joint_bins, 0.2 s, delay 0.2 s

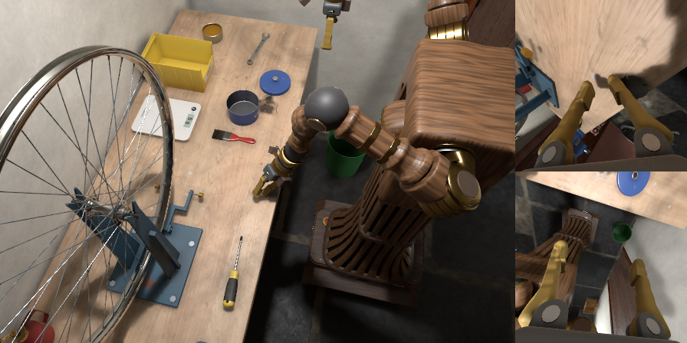R joints 154 44 49 115 -48 -84 52, 366 -227 1224, -3 0 -100, 0 -100 0, 100. L joints 119 -11 17 109 -107 -40 69, 480 173 904, 43 37 -82, -63 -53 -57, 24. Torso joints 473. Camera 339 690 1998, 14 -47 -87, -97 -24 -3

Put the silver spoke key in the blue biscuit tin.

128 128 128 128 128 128 128 255 127 132 134 130 127 121 128 61 128
